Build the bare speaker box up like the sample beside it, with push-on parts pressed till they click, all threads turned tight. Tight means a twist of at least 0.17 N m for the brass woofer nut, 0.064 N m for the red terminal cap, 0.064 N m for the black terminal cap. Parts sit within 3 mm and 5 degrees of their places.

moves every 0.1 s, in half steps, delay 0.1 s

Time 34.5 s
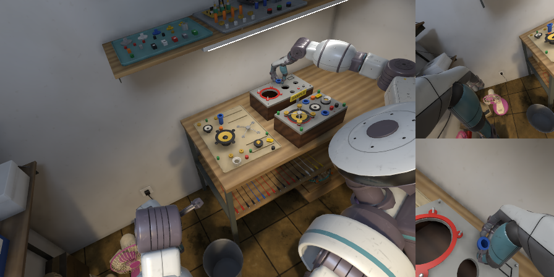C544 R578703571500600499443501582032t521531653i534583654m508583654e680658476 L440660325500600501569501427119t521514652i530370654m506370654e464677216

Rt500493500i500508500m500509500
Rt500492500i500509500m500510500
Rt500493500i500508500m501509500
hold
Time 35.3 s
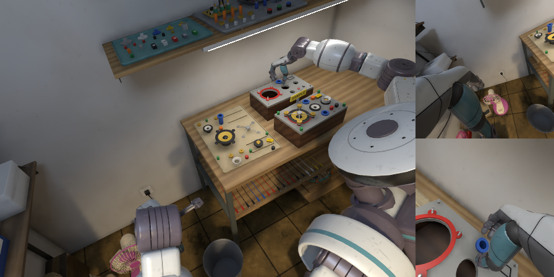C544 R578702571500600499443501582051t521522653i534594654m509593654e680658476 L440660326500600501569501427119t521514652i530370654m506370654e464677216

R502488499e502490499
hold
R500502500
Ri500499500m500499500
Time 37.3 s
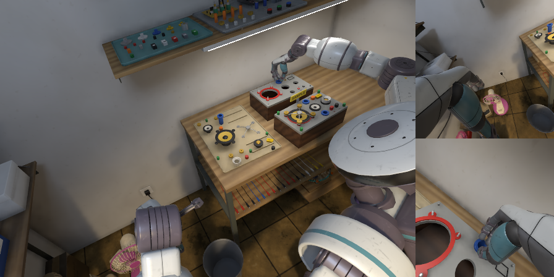C544 R578700571500600499443501582012t522539653i533574654m509569655e680657476 L440660325500600501569501427119t521514652i530370654m506370654e464677216

Rt500504500i500496500
Rt500504500i500495500
Rt500504500i500495500
Rt500504500i500495500
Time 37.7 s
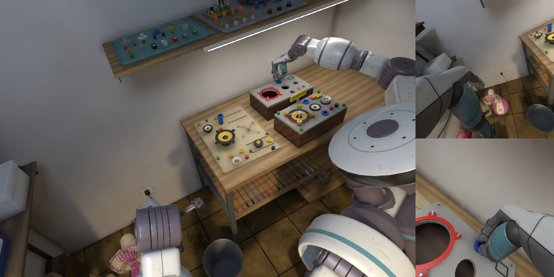C544 R578700571500600499443501582003t521544653i534569655m509565655e680657476 L440660325500600501569501427119t521514652i530370654m506370654e464677216

Rt500504500
R500502500t500504500
R500508500t500504500
R500516500t500507498i499496499m500496498
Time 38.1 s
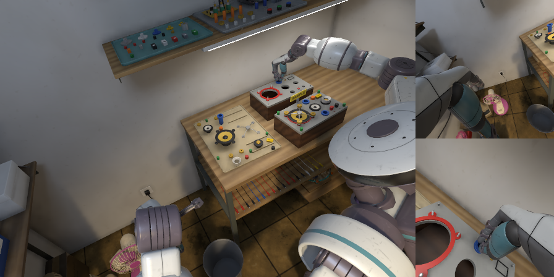C544 R578700571500600499443501582000t522548653i534564655m509564655e680657476 L440660325500600501569501427119t521514652i530370654m506370654e464677216

R501524502t502518493i498491496m499491495
R503534505t504529486i496485493m498486492
R503544508t504532485i496485493m498486492
R504554512
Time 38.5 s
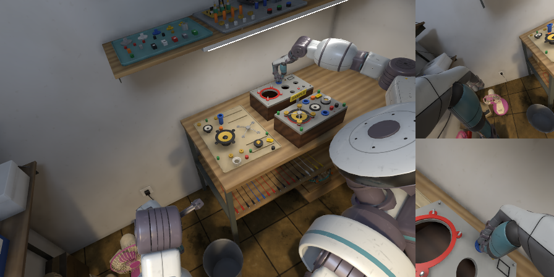C544 R578701570500600499443501582000t522551652i533562654m508561653e680657476 L440660325500600501569501427119t521514652i530370654m506370654e464677216

R503566515
R504576517
R504578517
R498516514497500500500
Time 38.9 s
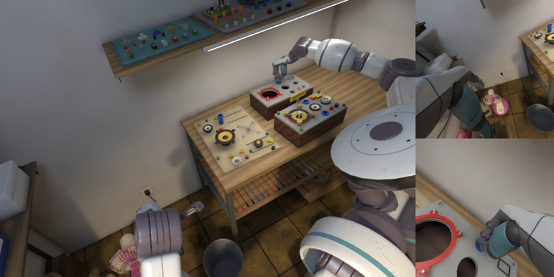C544 R579701570499600499443500582000t522553652i533562654m508559652e680658476 L440660323499600501569501427119t521514652i530370654m506370654e464677216

hold
hold
hold
hold
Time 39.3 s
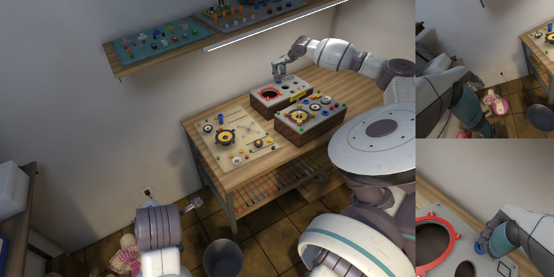C544 R578702572498600497443501582000t521552652i532560653m508559652e679658477 L440660326500600500569501427119t521514652i530370654m506370654e464677216

R501514504
R502512503m499490494 L499502506
R502510503t504528485i497488494m498490494
R501508502i498488494m497491494
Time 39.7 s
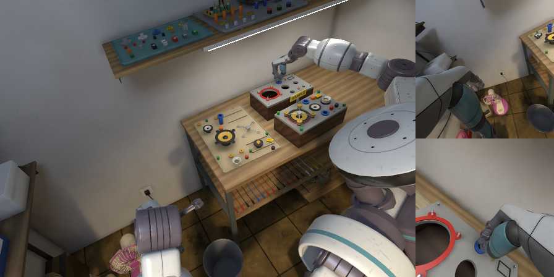C544 R578701571498600498443501582000t521553652i533561653m509560652e680658476 L440660325500600501569501427119t521514652i530370654m506370654e464677216

R501506502i498489494
Rt504524487m501494497
R500502500t503520489i496491496
R500498500t502514492i497493497m501497498
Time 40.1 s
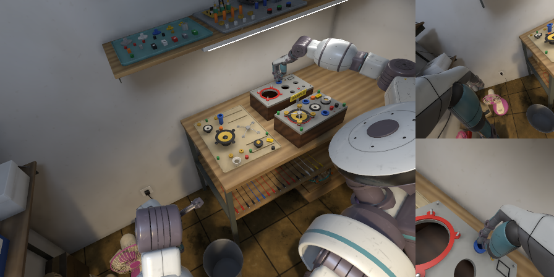C544 R578702572498600498443501582000t521560648i535561653m505557650e680658476 L440660326500600501569501427119t521514652i530370654m506370654e464677216

R500486500t501507496i498496499m502499500
R498474501t499500499i499499500m502502502
R500460500t498493501i500502501m502505503
R495456496t497490502i501503501m501506503e497482502
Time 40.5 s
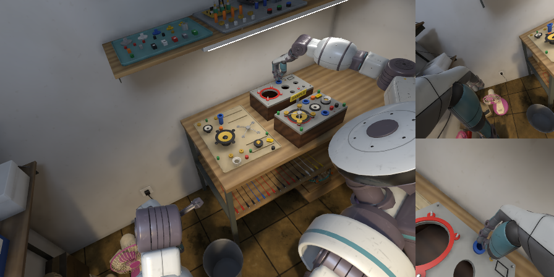C544 R578699572499600498443501582000t522560648i536563654m506558651e679658476 L440660326500600501569501427119t521514652i530370654m506370654e464677216

R482456488t497482503i502511503m501516504
R460460479502500499500t497469504i503524503m499528505
R431472466t497465503i500525502m499528503
R411482455t500476501i499521499m500523500e460486514
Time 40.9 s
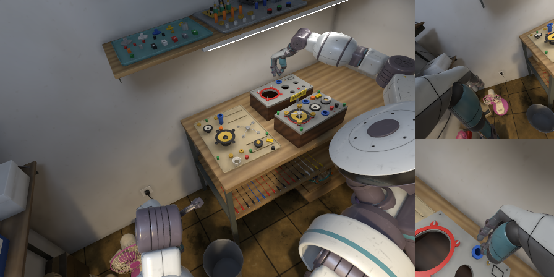C544 R574690569499600498443501582010t520543651i538574657m507573655e677654477 L440660325500600501569501427119t521514652i530370654m506370654e464677216

R402496449t501489500i497512498m501512499e454486515
R401502448500498500500i498505498m502506499e452486515
R401508448500498500500t501500501i498501499m502501499e447490516
R402510449t501501501e444490515
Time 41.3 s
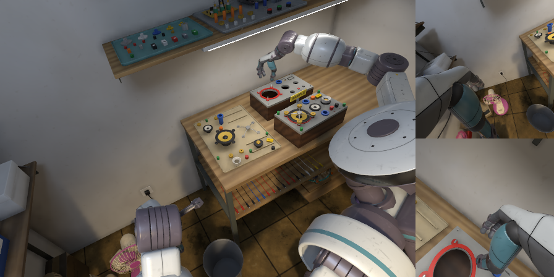C544 R555688559499600499442501582054t520520652i536595655m507595655e668652480 L440660325500600500569501427119t521514652i530370654m506370654e464677216

R402514449502498499500i499499500e443492514
R402514449t501502501m500499500e439494514
R403518447e435494512
R402518449e432494512
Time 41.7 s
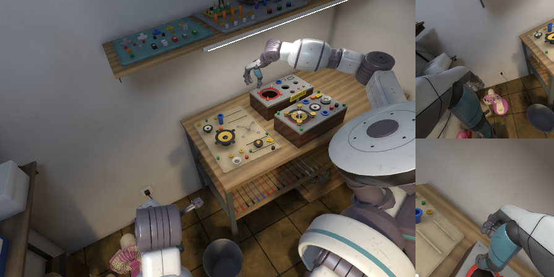C544 R534690548500600500442500581053t521521653i535594655m508594655e655650483 L440660326500600500569501427119t521514652i530370654m506370654e464677216

R404520448i499499499m501499500e428496510
R405520450500498500500e429498507
R405524450e423502506
R405526450e419502504
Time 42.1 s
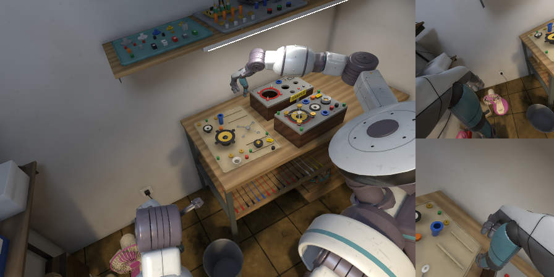C544 R513694537500600500441501581051t521522653i534593654m509593655e640649485 L440660326500600500569501427119t521514652i530370654m506370654e464677216

R405530450e420504501
R406532452502498499500e417504498
R410540454e420510495
R422542460e434508493
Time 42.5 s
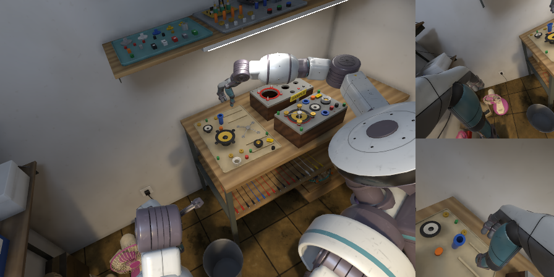C544 R493701527501600500441501580050t521522653i533593654m509593655e623650485 L440660326500600500569501427119t521514652i530370654m506370654e464677216

R455548475
R484540492
R500526500
hold
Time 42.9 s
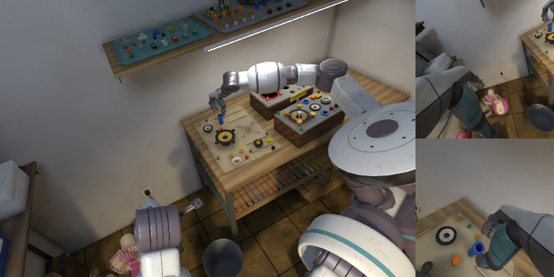C544 R482710521501600500441501580050t521522653i533593654m509593655e613652484 L440660325500600501569501427119t521514652i530370654m506370654e464677216

hold
hold
R501510502
R502522503500500503500
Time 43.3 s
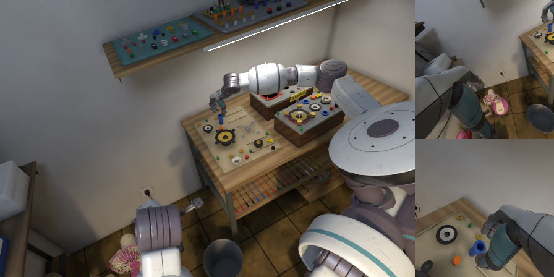C544 R483711521501600500440501580050t521522653i533593654m509593655e613653484 L440660325500600501569501427119t521514652i530370654m506370654e464677216

R502530503
R500526503
R498520501
R499512498
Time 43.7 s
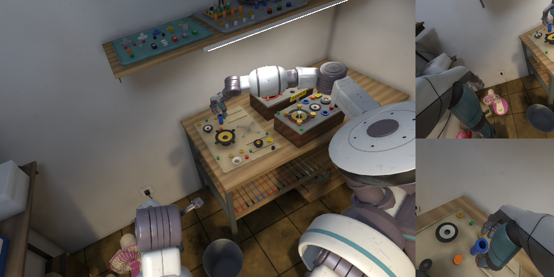C544 R483716521500600500440500580050t521522653i533593654m509593655e614656485 L440660326500600501569501427119t521514652i530370654m506370654e464677216

hold
R500502500
Rt500502500m500498500
Rt500505500i500496500m500495500
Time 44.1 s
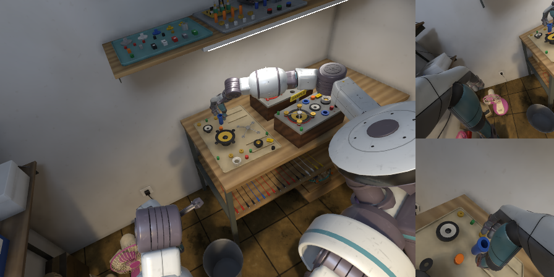C544 R483718521500600500440500580050t521522653i533593654m509593655e614657485 L440660325500600501569501427119t521514652i530370654m506370654e464677216

Rm500495500
Rt500504500m500495500
Rt500504500i500496500m500495500
Rt500504500m500495500
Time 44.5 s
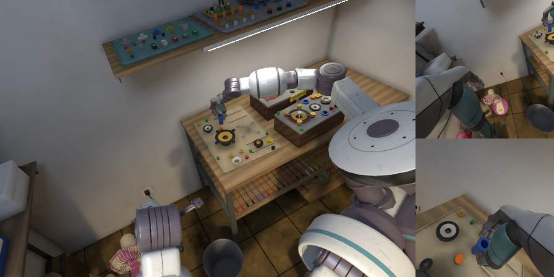C544 R483718521500600500440500580041t521527653i533589654m509587655e614657485 L440660326500600501569501427119t521514652i530370654m506370654e464677216

Rt500504500i500497500m500495500
Rt500504500i500496500m500495500
Rt500499500m500499500
Rt500499500i500497501
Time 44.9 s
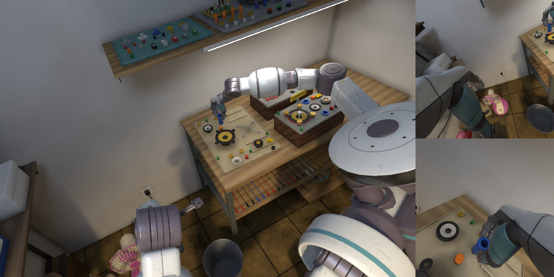C544 R483718521500600500440500580033t521530653i533585654m509583655e614657485 L440660326500600501569501427119t521514652i530370654m506370654e464677216

Ri500497501
Ri500496500
Ri500493500
Rt500504499i500498499m500498499
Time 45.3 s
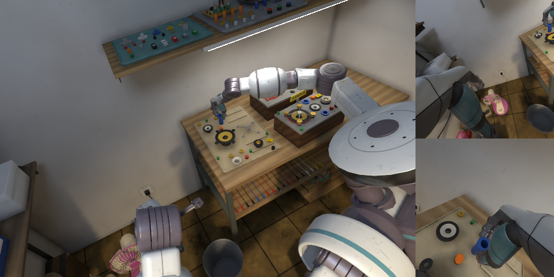C544 R483718521500600500440500580033t521528654i534581655m509583655e614657485 L440660326500600501569501427119t521514652i530370654m506370654e464677216

Rt501510499i500497499m500496499
Rt501515497i499496498m499494498
R500498500i499494498
R500494500t501508499i499495499m500496499
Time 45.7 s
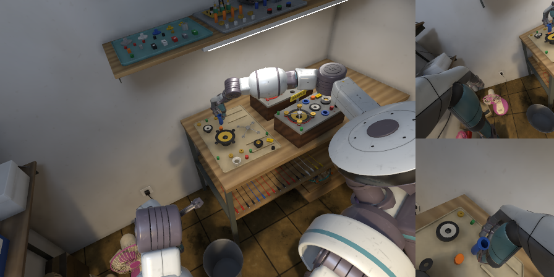C544 R483718521500600500440500580030t521531653i534581655m509581654e614657485 L440660326500600501569501427119t521514652i530370654m506370654e464677216

R500488500
R500482500
R500476500t501509498e499482498
R500472500
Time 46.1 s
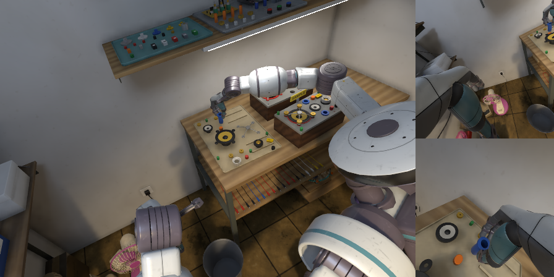C544 R483715521500600500440500580031t521530654i534581655m509581654e614656485 L440660326500600501569501427119t521514652i530370654m506370654e464677216

R500470500
R500482500
R500492500
hold
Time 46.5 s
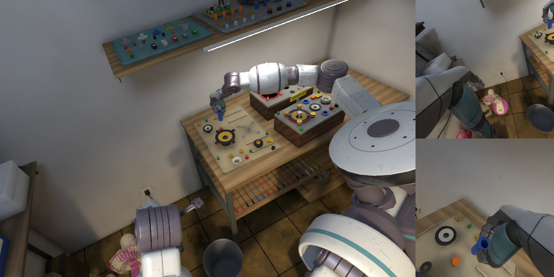C544 R483710521500600500440500580030t521530653i534581655m509581655e614653485 L440660325500600501569501427119t521514652i530370654m506370654e464677216

hold
R500476500
R503450500
R516426501500502500500e510464497
R533420506499506498500
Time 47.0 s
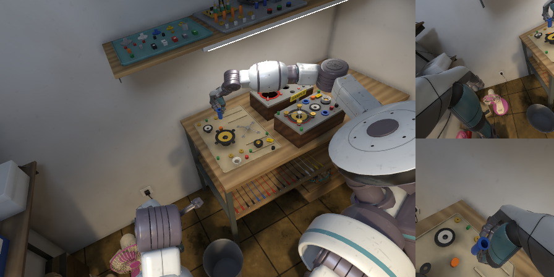C544 R483705522500600500440500580030t521530653i534581655m509581655e614651484 L440660326500600501569501427119t521514652i530370654m506370654e464677216

R560426511500510500500
R582444515500512500500t502510498i499494498m499495498
R594460518500512500500t502509498i499495498m499496498e577482501
R596466517499514498500t502510498e578484499
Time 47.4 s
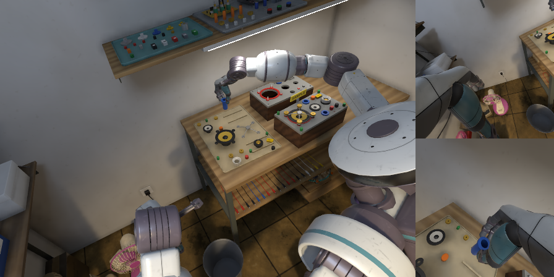C544 R494690523500600500446500584030t521530653i534581655m509581654e624645485 L440660325500600501569501427119t521514652i530370654m506370654e464677216

R599472518500514497500t502512498i499494499m500495499e581490496
R599472518502514499500m500495499e580494495
R600478519499514498500e579500493
R599478518499516498500i499493498m500495498e575502491
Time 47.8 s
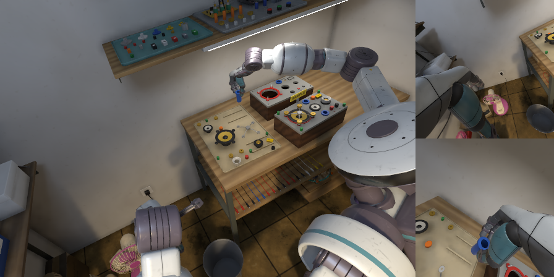C544 R515684527500600501454499589030t522531653i534581655m509581654e642643484 L440660325500600501569501427119t521514652i530370654m506370654e464677216

R602484518499516498500e575502488
R602486518499514498500
R600484519500514500500
R602490518500516497500
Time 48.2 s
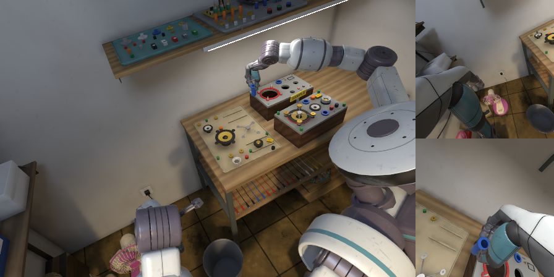C544 R537680531500600501464499593030t522531653i534581655m509581654e658644482 L440660326500600501569501427119t521514652i530370654m506370654e464677216

R602492518500516497500e571508479
R600494519499514498500
R603496520500514500500t501510498i499495499m500496499
R602500518500516500500t501508498i499496499m500497499
